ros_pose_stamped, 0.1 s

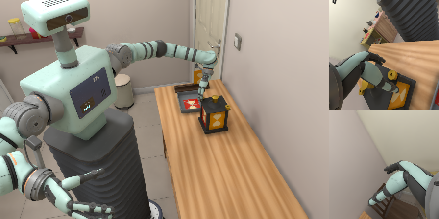R 447 -340 582, 61 74 -27, 77 -63 1, 81, tips 13 -10 103, 18 89 104, 3 90 105. L 309 543 201, 0 0 -100, -16 99 0, 75, tips 13 4 105, 20 -83 105, 5 -83 105. Base. Camera 709 -501 1008, -41 65 -63, 87 49 -6
right_pose: {position: {x: 0.4468, y: -0.3396, z: 0.5815}, orientation: {x: -0.719, y: -0.342, z: -0.548, w: 0.257}}
right_gripper: {position: 0.0806}
right_thumb: {thumb_x: 0.0126, thumb_y: -0.0103, thumb_z: 0.1033}
right_index: {index_x: 0.0178, index_y: 0.0890, index_z: 0.1043}
right_middle: {middle_x: 0.0034, middle_y: 0.0896, middle_z: 0.1053}
left_pose: {position: {x: 0.3090, y: 0.5430, z: 0.2012}, orientation: {x: 0.081, y: -0.997, z: 0.001, w: 0.002}}
left_gripper: {position: 0.0745}
left_thumb: {thumb_x: 0.0127, thumb_y: 0.0043, thumb_z: 0.1046}
left_index: {index_x: 0.0197, index_y: -0.0829, index_z: 0.1052}
left_middle: {middle_x: 0.0053, middle_y: -0.0828, middle_z: 0.1051}
base: {forward: 0.0000, left: 0.0000, turn_left: 0.000}

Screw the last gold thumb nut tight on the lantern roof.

right_pose: {position: {x: 0.4465, y: -0.3399, z: 0.5815}, orientation: {x: -0.718, y: -0.342, z: -0.549, w: 0.257}}
left_pose: {position: {x: 0.3075, y: 0.5295, z: 0.2345}, orientation: {x: 0.085, y: -0.996, z: 0.001, w: 0.002}}
left_gripper: {position: 0.0748}
left_thumb: {thumb_x: 0.0125, thumb_y: 0.0047, thumb_z: 0.1045}
left_index: {index_x: 0.0196, index_y: -0.0830, index_z: 0.1052}
left_middle: {middle_x: 0.0050, middle_y: -0.0834, middle_z: 0.1056}
base: {forward: 0.0001, left: -0.0001, turn_left: 0.000}
